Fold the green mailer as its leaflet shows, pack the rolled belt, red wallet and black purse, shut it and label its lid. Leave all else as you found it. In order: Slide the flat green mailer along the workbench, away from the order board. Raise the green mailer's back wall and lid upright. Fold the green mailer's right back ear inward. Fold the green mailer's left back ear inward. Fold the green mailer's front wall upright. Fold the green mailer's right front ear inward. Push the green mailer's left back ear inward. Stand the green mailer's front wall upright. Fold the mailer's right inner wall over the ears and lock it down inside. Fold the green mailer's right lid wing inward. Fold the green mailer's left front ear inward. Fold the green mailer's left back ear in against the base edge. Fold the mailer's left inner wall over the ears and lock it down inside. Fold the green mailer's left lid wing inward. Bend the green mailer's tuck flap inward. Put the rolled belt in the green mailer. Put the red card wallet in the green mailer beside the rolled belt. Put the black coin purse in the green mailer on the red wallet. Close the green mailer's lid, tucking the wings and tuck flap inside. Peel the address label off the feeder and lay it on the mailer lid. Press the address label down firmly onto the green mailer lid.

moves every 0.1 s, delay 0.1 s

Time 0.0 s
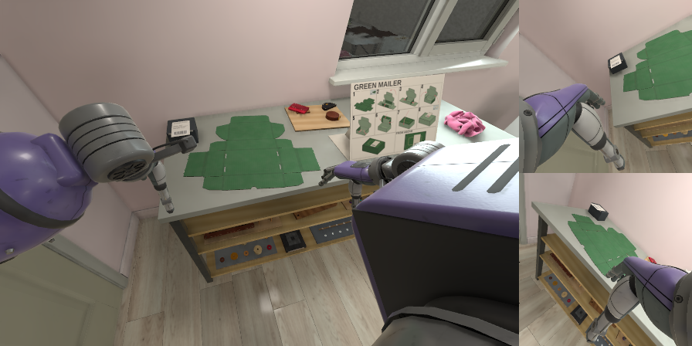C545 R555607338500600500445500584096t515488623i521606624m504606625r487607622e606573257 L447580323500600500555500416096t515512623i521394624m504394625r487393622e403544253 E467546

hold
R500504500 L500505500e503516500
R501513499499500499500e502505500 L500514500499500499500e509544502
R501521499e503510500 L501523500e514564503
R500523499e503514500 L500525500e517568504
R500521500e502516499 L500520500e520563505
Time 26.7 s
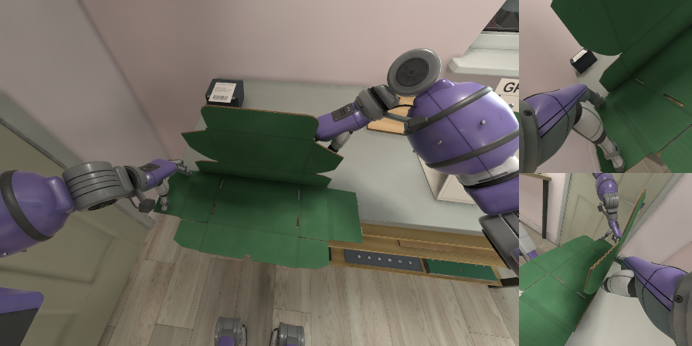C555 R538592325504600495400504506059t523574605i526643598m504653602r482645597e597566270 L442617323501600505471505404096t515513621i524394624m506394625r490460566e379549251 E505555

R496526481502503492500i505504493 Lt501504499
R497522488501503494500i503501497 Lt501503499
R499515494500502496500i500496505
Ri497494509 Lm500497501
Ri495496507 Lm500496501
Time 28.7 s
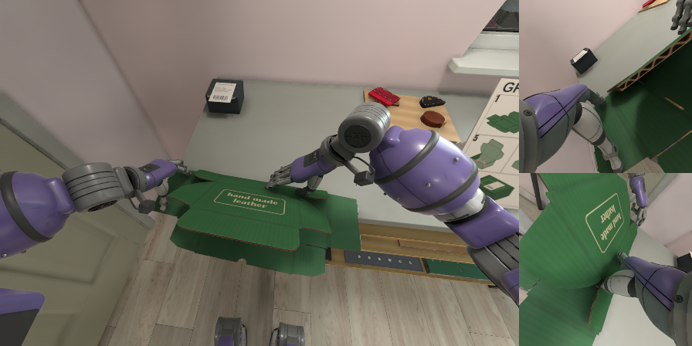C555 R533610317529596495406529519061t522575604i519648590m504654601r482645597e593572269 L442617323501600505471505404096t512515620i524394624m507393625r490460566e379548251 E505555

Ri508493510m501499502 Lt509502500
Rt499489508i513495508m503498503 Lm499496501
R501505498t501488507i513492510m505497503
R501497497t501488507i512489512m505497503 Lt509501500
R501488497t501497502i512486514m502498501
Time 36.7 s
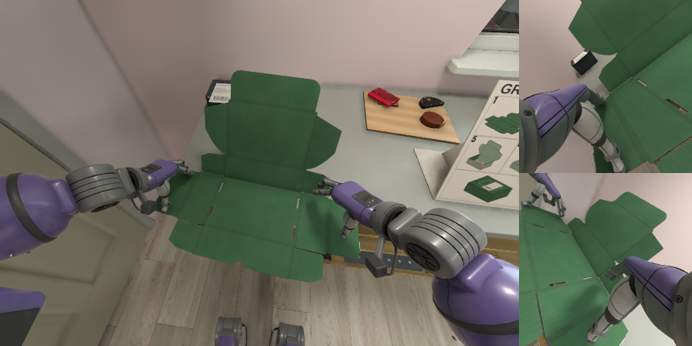C555 R543609304493598516459482589096t515488623i524606624m506606625r490540566e599582215 L442620325502600506471507405096t515519618i524394624m507393625r490460566e380551251 E505555

R499483501e502480501 Lm498514502e508500498
R499480501e502478500 Le509500497
R500480501e501477500 Le510499497
R500481500e501476499 Le511498497
R499482500e501477499 Le511497498
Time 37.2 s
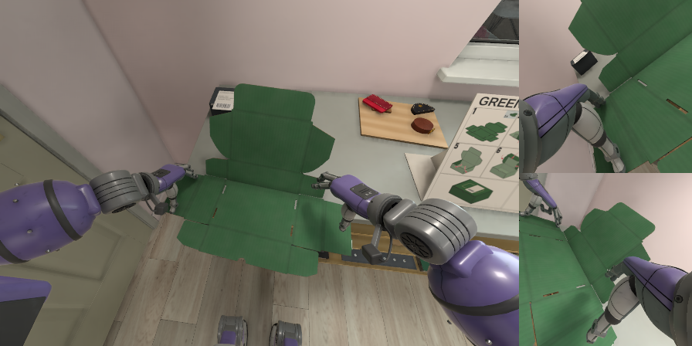C555 R544610309493598517459482589096t515488623i524606624m506606625r490540566e600582220 L443631330502600506470507405096t515519618i524394624m506394625r490460566e383559254 E505555

R499484500e501479500 L498512495e510497498
R499488500e501483500 Le509498498
R499491500e501487500 L498511495m498513503e508499499
R500495500e501491500 L498510496e506501500
R500500499499500500500e501496500
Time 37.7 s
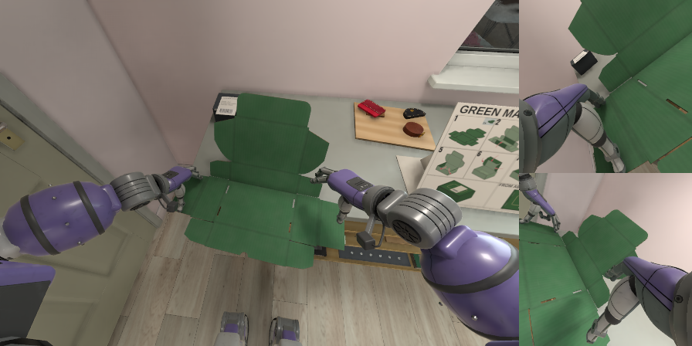C555 R544612313493598517459482589096t515488623i524606624m506606625r490540566e601582225 L443639335502600506471506405096t515519618i524394624m506394625r490460566e387565258 E505555

Re501499501 L498511496
hold
hold
hold
R497509495
R495520488
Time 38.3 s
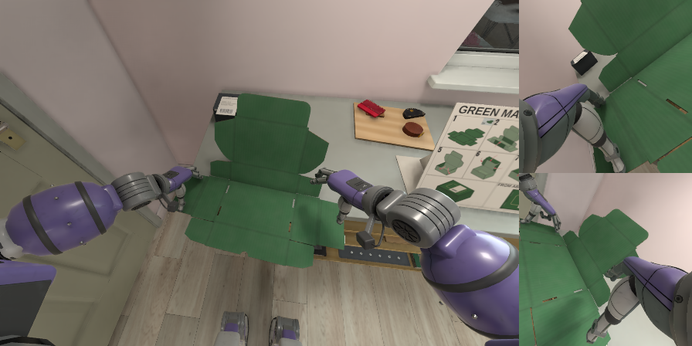C555 R544613313493598516459482590096t515488623i524606624m506606625r490540566e601582224 L443639335502600507471507405096t515519618i524394624m506394625r490460566e387565257 E505555

R494530482
R493535479 Lm498513502
R493537478
R493536479
R496532488
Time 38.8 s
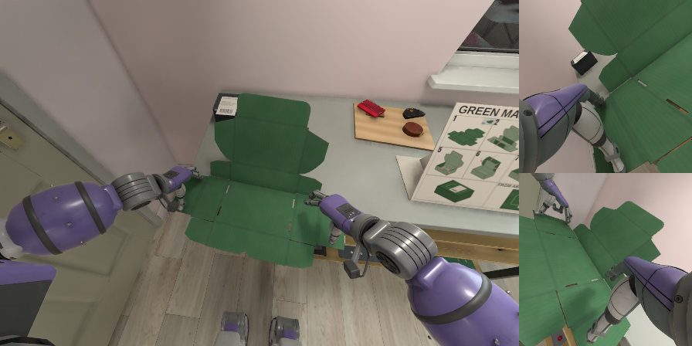C555 R541630302493598516459482590096t515488623i524606624m506606625r490540566e596584210 L443639335502600507471507405096t515519618i524394624m506394625r490460566e387565257 E505555

R499525498500499499500
R502515509
R505505516500498500500
R507500519500496500500 Lm498512502
R508500519500495500500
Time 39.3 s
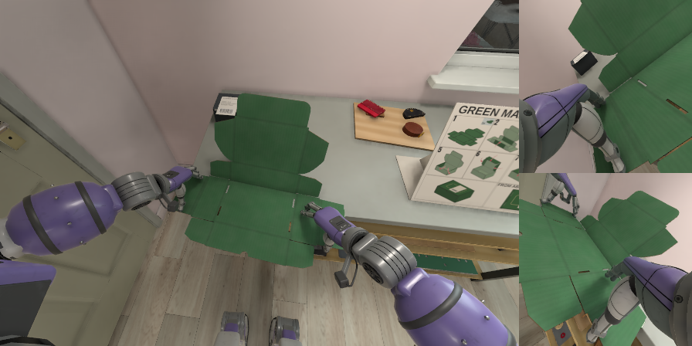C555 R542639304493598516457482588096t515487623i524606624m506606625r490540566e597585215 L443639335502600506471507405096t516519618i524394624m506394625r490460566e387565257 E505555

R507500519500495500500 Lm499512502
R507500519500495500500t499501500
R507499519500495500500 Lt498497502
R506499517500495500500 Lm501511503
R504500511t498501500 Lt495497502m502510503
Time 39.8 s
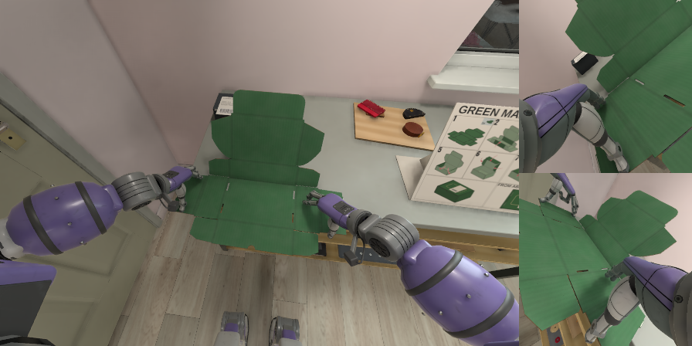C555 R545639313491598515449483584096t517487623i524606624m506606625r490540566e603581226 L443639335502600506472507404096t521519619i524394624m504395625r490460566e387565257 E505555

Rt497501500 Lt494496501
R500500501 Lt493496501m503510502
Rt497502500 Lt493496501m503510502
Rt497502500 Lt494497501m503510502
L499511495t494497501m503509502
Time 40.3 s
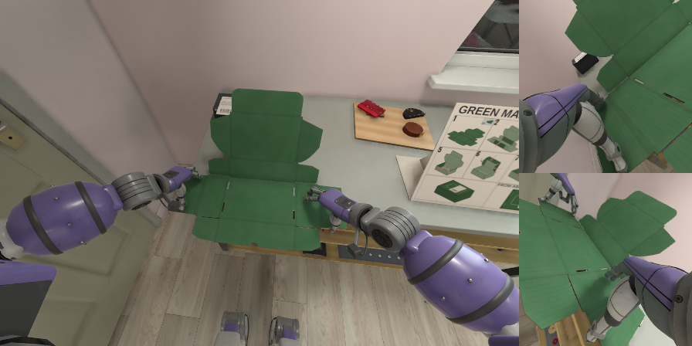C555 R546639315491598515448482583096t516488623i524606624m506606625r490540566e603581227 L443639335502600506472507404096t517518619i524394624m505395626r490460566e387565257 E505555

Lm503509502
Rt498502500 Lm504509502
Rt498503500 Lt495497501m504509502
R500498501t498504501 Lt495497501
R501489498499499500500 L500514495m503508502
R503481497499497500500t499504501 L500518495t495498501m503508502
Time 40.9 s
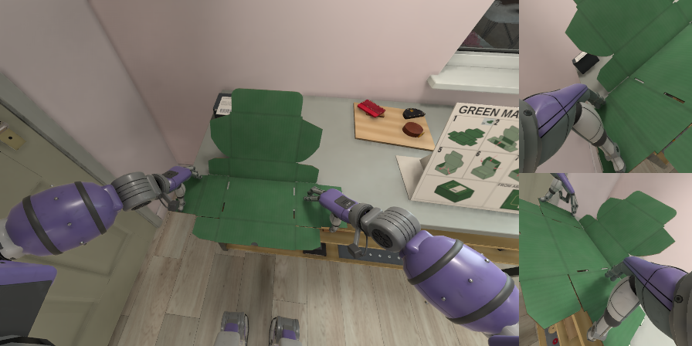C555 R546638315491598515447483583096t515490623i524606624m506606625r490540566e604580227 L443639335501600506473507404096t515517619i524394624m506395626r490460566e387565257 E505555

R509486506498492499500t499502500 L500521495t495497501
R515496518496486497500t501498500 L500523494
R519501526496484497500t501495500 Lm504506502
R520501527496483497500 L499523493
R519501526495483497500 Lm504504503
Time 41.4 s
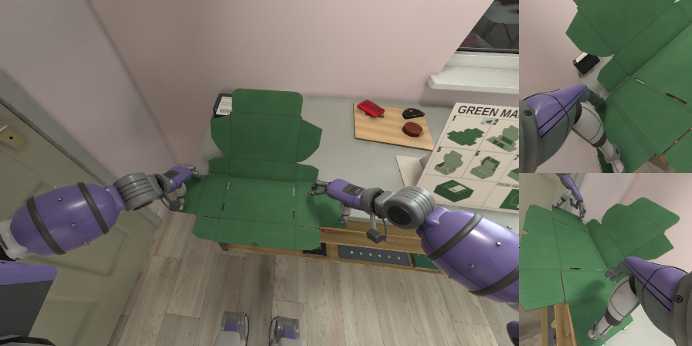C555 R553634321492599509431489572096t514489623i524606624m506606625r490540566e611570241 L443640336501600508473508404096t514521617i524394624m506397625r490460566e388566257 E505555

R519501527495483497500 Lm504503503
R518501527496483497500
R518501526496483497500 Lm504502503
R518501526496482497500
R518501527496482497500 Lm504501503
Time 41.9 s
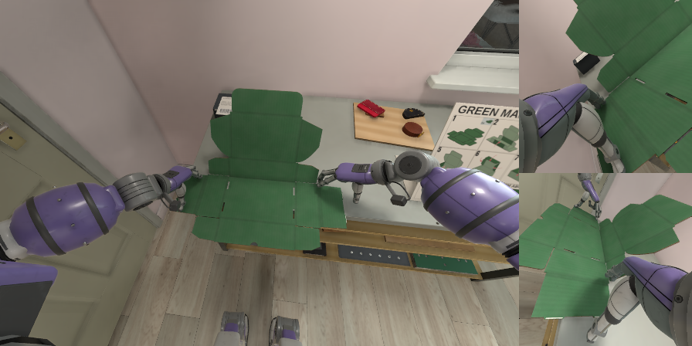C555 R564634334497600499412498547096t515488623i524606624m506606625r490540566e605570260 L443640336501600508473508404096t514520618i524394624m506396625r490460566e388566258 E505555

R518503529496483497500
R516506531496485497500 Lm504500504
R507510532497491497500
R498514532499497498500 Lm504499503
R486513526
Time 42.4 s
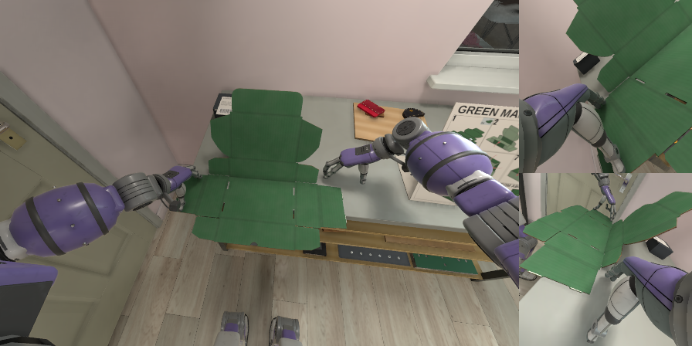C555 R571637349501600493403503524096t515488623i524606624m506606625r490540566e587567284 L443640336501600508473508404096t514520618i524394624m506396626r490460566e388566257 E505555

R472507516500500499500 Lm504498502
R470500503
R481493486501499499500 Lm504497502
R492487474503499499500
R495484468504502500500
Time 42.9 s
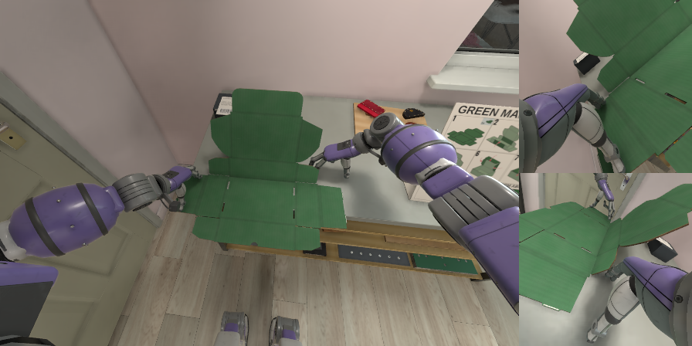C555 R560637349502600494403503523096t515488623i524606624m506606625r490540566e590570278 L443640336501600508473508404096t514519618i524394624m506396626r490460566e388566257 E505555

R490485468503506501500e536500459 Lm504496502
R483486469503508501500 Lm503496501
R476488474502510501500 Lt499496502
R470491480501512502500
R468494486501513502500 Lt500497502
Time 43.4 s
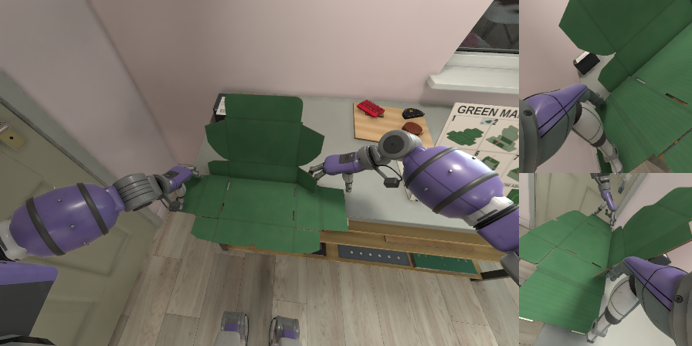C555 R552629333502600500407501536096t515488623i523604625m506606625r490540566e604570261 L443640336501600508473508404096t512518618i524394624m507394626r490460566e388566258 E505555

R469498491501513503500i501503499 Lm502496501
R473501496501513503500
R475503499502513502500 Lt501497502
R477504502504513501500i500499500m501503500 Lm502495501
R479505504505512500500i500499500 Lt502497502m501495501
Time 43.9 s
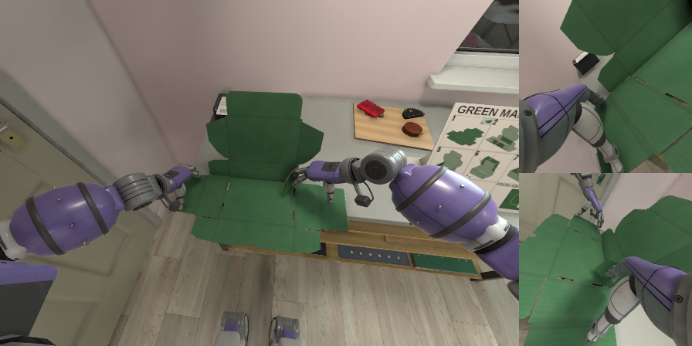C555 R538629329498600504419496558096t515488623i524607624m506604626r490540566e602575256 L443640336501600508473508404096t512519619i524394624m507394625r490460566e388566258 E505555

R482506505505512499500
R482507506506512499500m501502499
R485508507506511498500m501502499 Lt502497502
R487508509506510497500m501503499 Lt503497502m501494501
hold
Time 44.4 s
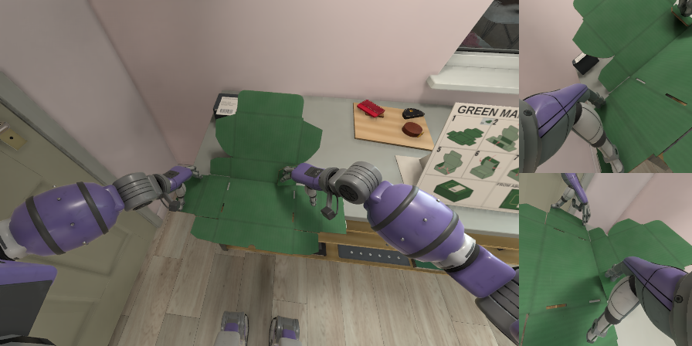C555 R529632331502599514433491573096t515488623i524605624m507606625r490540566e594585253 L443640336501600507472507404096t513519619i524394624m507394625r490460566e388566258 E505555

R502500501499498500500
R511496497495492501500 Lt504497502
R515495497493488502500m499501500 Lm500494501
R516495498492487502500m499500500
R519495499492486502500
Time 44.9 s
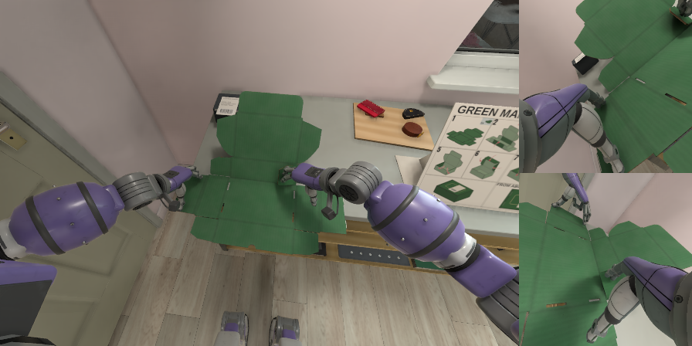C555 R532630330500600510426493567096t515488623i524605624m507608625r490540566e600578255 L443640336501600507472507404096t513519619i524394624m507394625r490460566e388566258 E505555

R520496501494486500500m499499500 Lt505497502
R522496502495486499500
R522498504496487498500m500499500
R522500507498488498500
R520501507499492499500 Lt505498501m500494500
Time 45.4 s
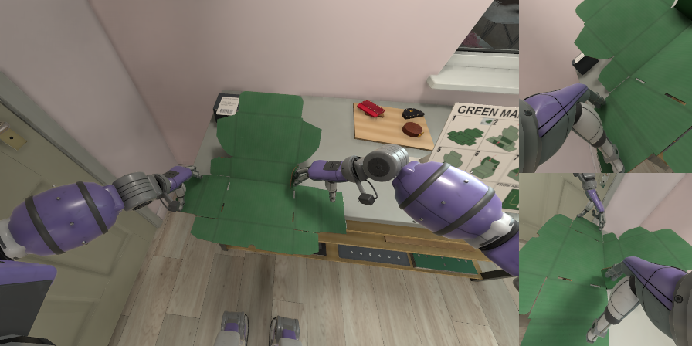C555 R544628330499600501412499547096t515488623i524605624m506607625r490540566e605570259 L443640336501600507471507404096t513519619i524394624m507394625r490460566e387565258 E505555

R517501505
R510500502500504500500 Lt506498501
R504500499500511501500 Lt506498502
R501500497501514502500 Lm499494501
R500499497501515502500
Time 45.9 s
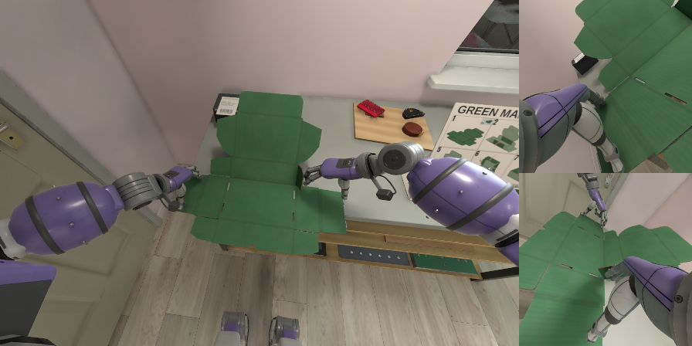C555 R550628330499600501414498552096t515488623i524605624m506607625r490540566e608569255 L443640336501600507471507404096t514519619i524394624m507394624r490460566e388565258 E505555

R499499497501516502500
R499499496501516502500 Lm500494502
R499495499501514502500 Lt507498502
R499487505501512501500
R497480511501508501500 Lt507498501
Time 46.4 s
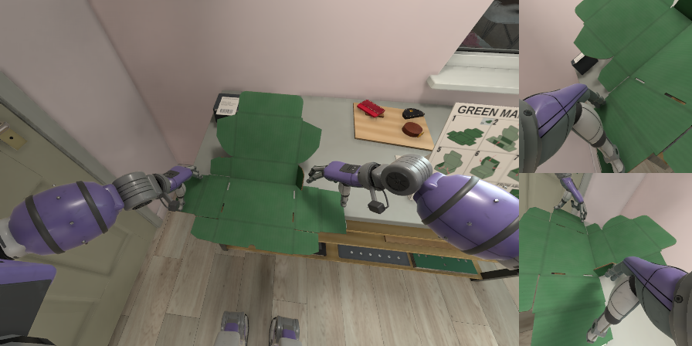C555 R550625328496600505432494573096t515488623i524605624m506607625r490540566e610569249 L443640336501600507471507405096t514519619i524394624m506394625r490460566e387565258 E505555

R494474518 Lm499493501
R488476519500501500500
R481486516
R481497509 Lt507499501
R488501505
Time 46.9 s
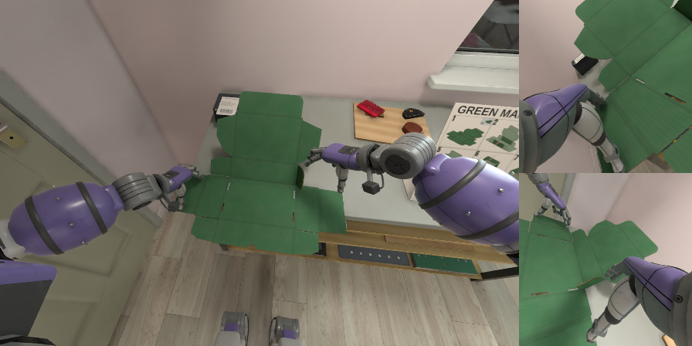C555 R544615335495600506436493576096t515488623i524605624m506607625r490540566e607570256 L443640336501600508471508405096t514518619i524394624m506394626r490460566e387565258 E505555

Lm499493500
hold
Lt506498502
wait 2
R499502503 Lm499493500
Lt506498501
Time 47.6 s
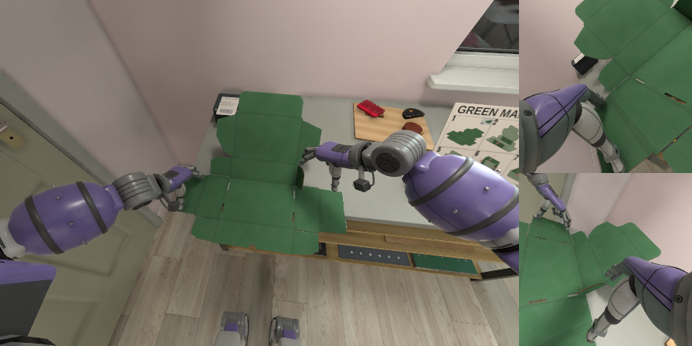C555 R543615335496600506436493576096t515488623i524605624m506607625r490540566e606571256 L443640335501600507471507405096t514518619i524394624m506394625r490460566e387565258 E505555

R499502503
Lt505498501m499493501
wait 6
R499502503 Lt505498502
R499508504499503500500
R499515503499507500500e497505498
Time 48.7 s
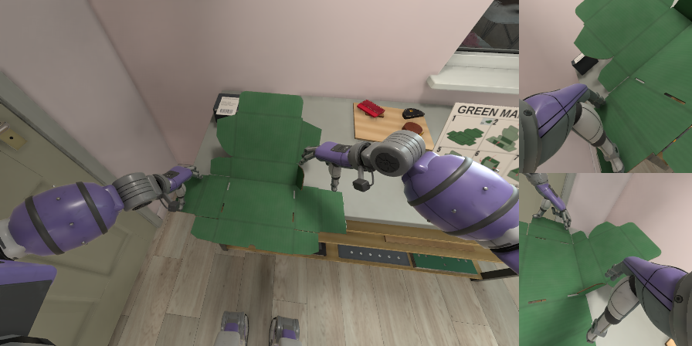C555 R543615335496600506436493577096t515488623i524605624m506607625r490540566e605571256 L443640335501600507471507405096t513518619i524394624m506394625r490460566e387565258 E505555

R498516497 Lm500493501
R497512490500503500500
R496507485
R496505482
R497505482m500499501
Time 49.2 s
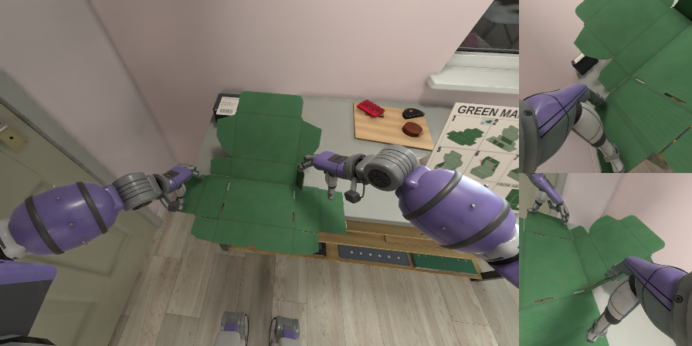C555 R542621330496600506442492581096t515488623i524605624m506608624r490540566e606573251 L443640336501600507471507405096t513518619i524394624m506394625r490460566e387565258 E505555

R497507482
R497510483m501496501
R497513484m501495501
R498517488
R499520493m499496502
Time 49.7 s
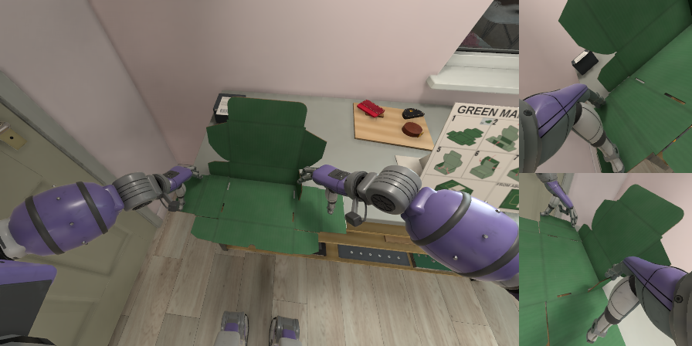C555 R540623320495600508442491581096t515488623i524606624m508606624r490540566e608573244 L443640336501600507471507404096t513518619i524394624m506393625r490460566e388565258 E505555

R500516498 Lm500493500
hold
Rm499498503
Lm500494500
Rm499497503
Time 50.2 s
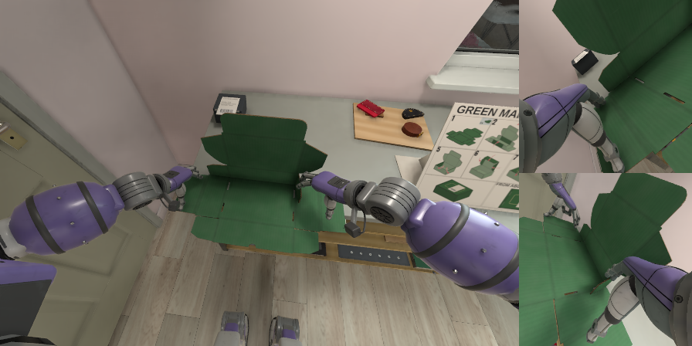C555 R540625319493599510442488580096t515488623i524606624m507607624r490540566e609573243 L443640336501600507471507404096t514517619i524394624m506393625r490460566e388566259 E505555

Rm499497503
hold
Rm499497503 Lm500495501
Rm499497503
hold
Rm499497503 L499516495
L499505493m500496501
L501499494497503500500
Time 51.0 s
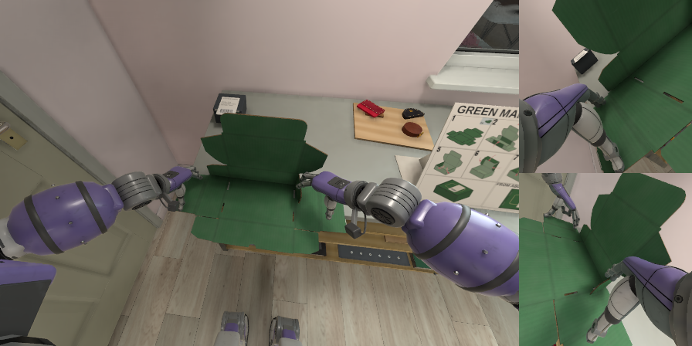C555 R539624319493599511442487580096t515488623i524606624m506605625r490540566e609573242 L442639334501600505471505404096t514514621i524394624m506388625r490460566e387564258 E505555

R502514500494500496500 L503496497499509499500m500501501
R502514499 L506496501501513498500m501504500
Rm499499502 L507499503502515498500t498498502m500505500
L507501503502515498500t497497502
L506502502502515498500t497497502
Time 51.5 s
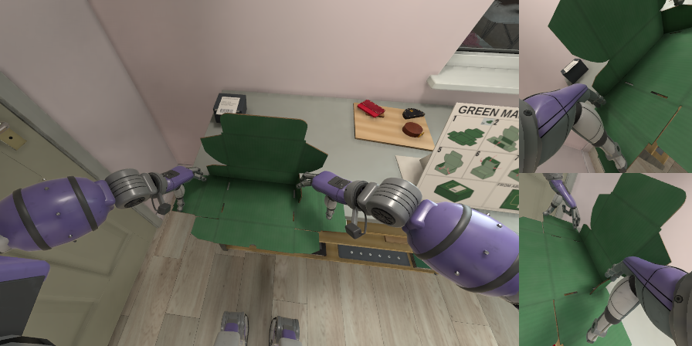C555 R540624319494599511441487580096t515488623i524606624m506606626r490540566e609573242 L446638333504600506451508413096t517514622i524394624m506393626r490460566e385560260 E505555

L506502502502515498500
L506503503502515499500
L504503509501515499500
Rm500498502 L501503518500514499500
L498503525500513500500t499497501e510497524
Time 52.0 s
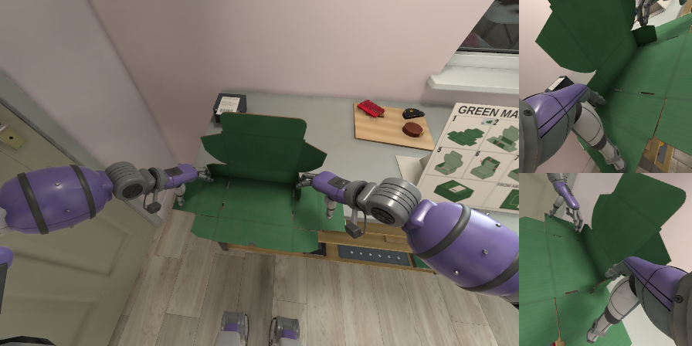C555 R540625319494599511441487580096t515488623i524606624m506610625r490540566e609573242 L448638337508599508430511430096t516514622i524394624m506393626r490460566e386554269 E505555

Rm500494502 L499502527500513500500
Rm500490502 L502502524500514500500
Rm499488503 L504502522500514499500t498497501
Rm499486503 L505503519500514499500
Rm499484503 L506502519500514500500t497498500
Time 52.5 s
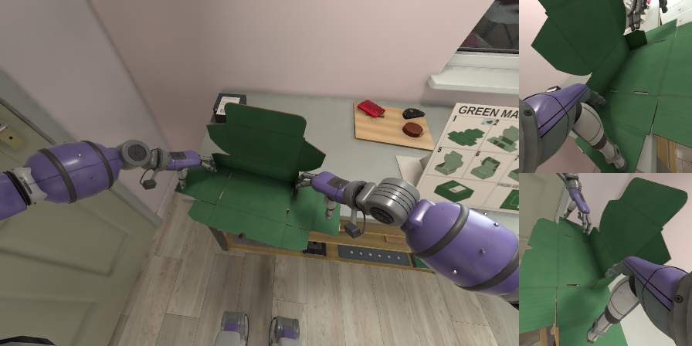C555 R540625319494599511441488580096t515488623i524605624m507614624r490540566e609573242 L449638349510599505415511449096t516513623i524394624m506393626r490460566e394559278 E505555

Rm499482503 L507502518500514500500
Rm499481503 L509502516500514500500
Rm499481503 L510503514501513500500t498499500
Rm499481504 L510502515501513500500
Rm500481504 L511502513500513500500t497497501
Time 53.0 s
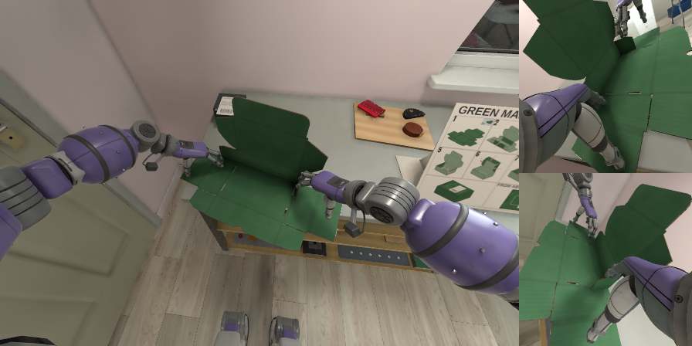C555 R540625320494599511441488580096t515488623i524606624m505610624r490540566e609573242 L453638358510599503405511471096t515513622i524394624m506393626r490460566e406564288 E505555

Rm500481504 L513502512500514499500t497497501
Rm501481504 L512502510500513500500
L511502509500511500500t499496501
Rm501481503 L506502505
Rm501480503 L498502499500498500500
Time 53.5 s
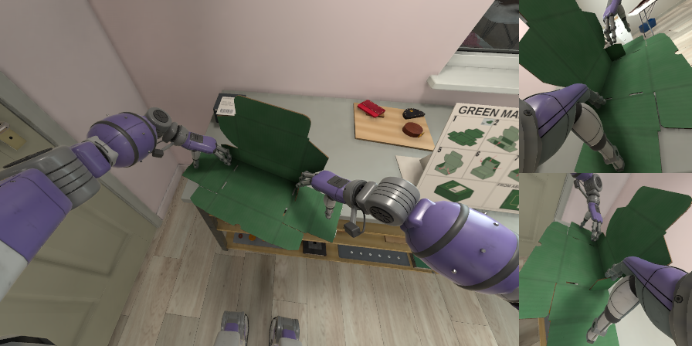C555 R540625320494599511441487580096t515488623i524606624m506608625r490540566e609573242 L458638362511599501401511491096t514513622i524394624m506393626r490460566e419565297 E505555

L491502494500491500500t499496501
Rm500480503 L488502491500488500500t501497501
L488503489500487500500e472497481
Rm500479503 L488503487500487499500t504500500
L489503487499488499500t504501500
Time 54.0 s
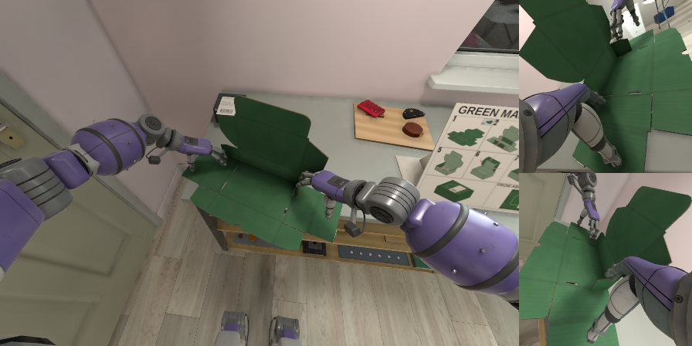C555 R540625320493599511442487580096t515488623i524605624m506608625r490540566e609573242 L453638358510599504405511472096t512509624i524394624m506393626r490460566e406564289 E505555

L491503488499489499500t505502499
Rm501478503 L494503491500492499500t505503499
Lt505503499
hold
Lt505500500
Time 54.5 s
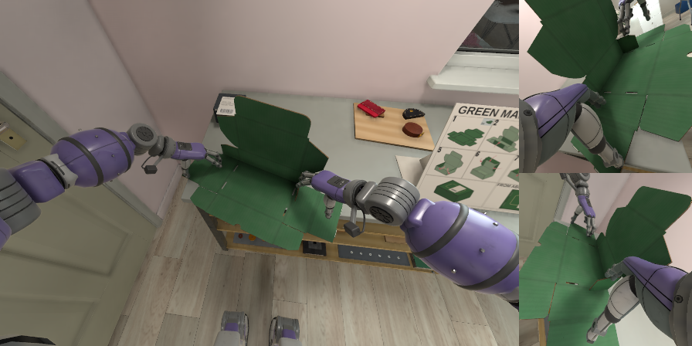C555 R540625320493599511442487580096t515488623i524606624m506608625r490540566e609573242 L451638355510599505408511462096t514511623i524394624m506393626r490460566e401563284 E505555

Rm500477503 Lt505498500
hold
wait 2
Lt504499501
Rm501477502
hold
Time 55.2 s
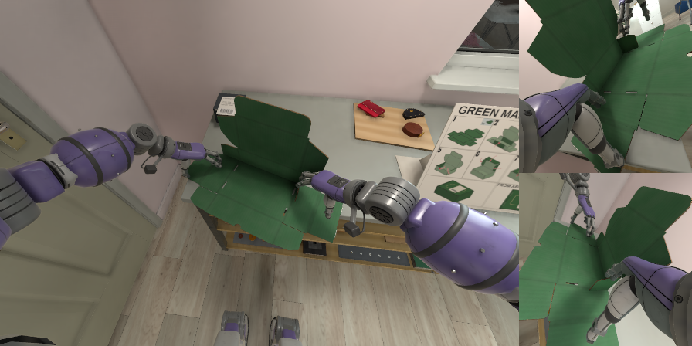C555 R539625320493599511442487580096t515488623i524605624m506607625r490540566e609573242 L451638355510599504408511462096t515510623i524394624m506393626r490460566e401562284 E505555

Rm501476502
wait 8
Rm500476502
hold
hold
hold
Rm501475502
Lt503498500
hold
hold
hold
Rm500477502
Rm500477503
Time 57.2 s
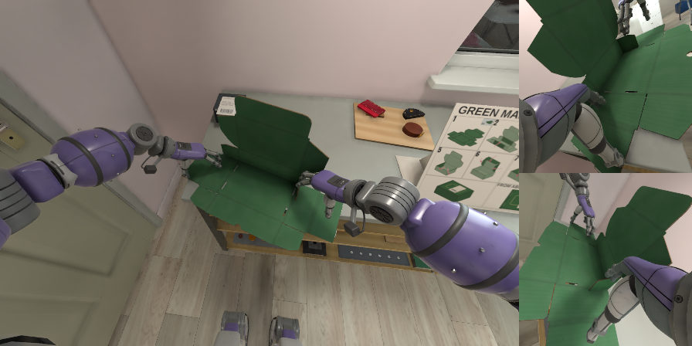C555 R540625320493599511442487580096t515488623i524605624m506605625r490540566e609573242 L451638355510599504408511462096t516510622i524394624m506393626r490460566e401562284 E505555

Lt502496502i500503501m500501499
Rm500478503 L501500500t500486503i500509501m500507499
L503497503t500481502i500514501m500512500
L504494506t499484501i500512500m500512500
Rm501479502 L506493508500499498500t499490500i500511500m500513501
L506495509500498498500t499492500i500511500m500512500
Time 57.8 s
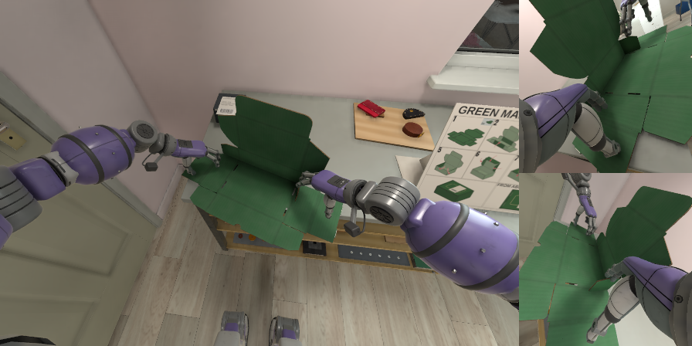C555 R540625320493599511442487580096t515488623i524606624m506605626r490540566e609573242 L452636357511599504408512462068t515492625i523410625m506407625r490460566e401562285 E505555

Rm501480502 L507498508501498497500t500491500i500512500m500512500
L507499508501499497500t500492500i500511500m500512500
Rm501481502 L507500507501499497500t500492500i500512500m500512500
L507499508501498497500t500491500i500510500m500512500
L507500508501498497500t500492500i500506500m500506500
